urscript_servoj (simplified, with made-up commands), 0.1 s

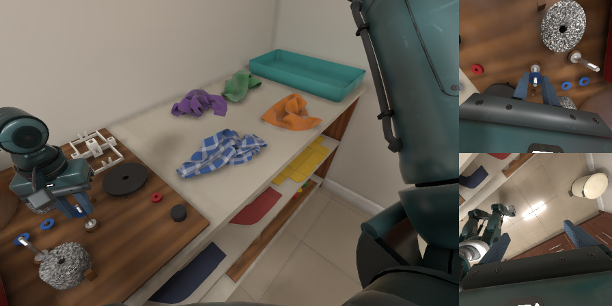R joints 124 11 67 99 54 98 61, 164 -571 1192, 0 0 -100, 0 -100 0, 110. L joints 99 29 -109 90 98 -76 48, 496 127 925, 0 0 -100, 17 99 0, 26. Torso joints 394. Base. Camera 104 -38 1329, 67 -34 -66, -46 -89 0
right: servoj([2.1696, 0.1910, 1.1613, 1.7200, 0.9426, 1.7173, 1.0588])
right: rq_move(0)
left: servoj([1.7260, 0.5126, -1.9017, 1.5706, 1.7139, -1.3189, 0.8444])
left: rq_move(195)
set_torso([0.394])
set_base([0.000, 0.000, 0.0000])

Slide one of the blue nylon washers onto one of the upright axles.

left: servoj([1.7127, 0.5109, -1.9056, 1.5675, 1.7033, -1.3079, 0.8453])
left: rq_move(251)
set_base([0.000, 0.000, 0.0002])
